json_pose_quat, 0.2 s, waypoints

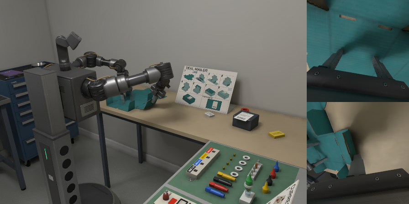R 571 -248 911, 0 47 -88, 0 -88 -47, 0. L 574 14 866, 0 -14 -99, 100 0 0, 84. Base. Camera -850 -1338 1607, 74 57 -37, 60 -80 -3
{"right": {"position": [0.571, -0.248, 0.911], "rotation": [0.240, -0.971, 0.001, 0.000], "gripper": 0.000}, "left": {"position": [0.574, 0.014, 0.866], "rotation": [0.049, 0.707, 0.704, -0.048], "gripper": 0.084}, "base": [0.000, 0.000, 0.000]}

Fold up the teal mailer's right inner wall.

{"right": {"position": [0.573, -0.229, 0.916], "rotation": [0.219, -0.976, -0.001, 0.002], "gripper": 0.001}, "left": {"position": [0.574, 0.014, 0.854], "rotation": [0.048, 0.707, 0.704, -0.049]}}
